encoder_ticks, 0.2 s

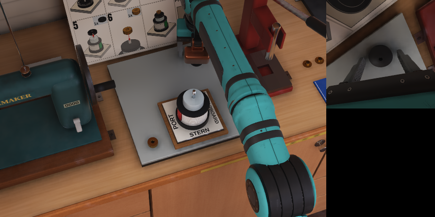R joints -5 28 66 0 86 -163, 931 77 38, 0 -1 -100, -20 -98 1, 78. Camera -4 323 1222, 54 -8 -84, -17 -99 -1
1990,2367,2801,2045,3021,192,78

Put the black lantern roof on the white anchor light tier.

1990,2368,2807,2045,3016,193,38
